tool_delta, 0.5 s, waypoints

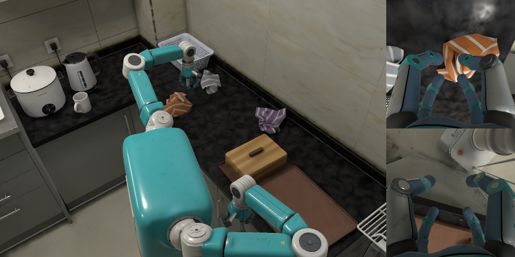R 84 1175 708, -9 100 -2, -20 0 98, 60, tips 0 -37 123, 37 0 123, 0 36 123, -36 0 123. L -93 1100 1485, -1 100 0, -14 0 -99, 33, tips 0 23 123, 23 0 123, 0 -23 123, -23 0 123. Base. Camera 1259, -5 69 72, 100 7 0

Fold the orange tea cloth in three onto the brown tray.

R500500500500500500501t500499500i500500500m500500500r500500500 L440397572500500502501t500500499i499500500m500501500r501500500 B500500500
